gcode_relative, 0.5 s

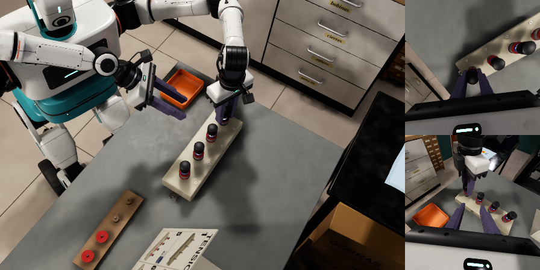R 440 150 157, 49 55 -67, 75 -66 0, 46. L 504 267 83, 0 0 -100, -7 -100 0, 29. Base. Camera 957 -275 1135, -36 36 -86, 63 77 6

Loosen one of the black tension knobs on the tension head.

T2 G91 G1 X0.0 Y0.1 Z0.0 A-0.1 B0.4 C60.2 S19.2
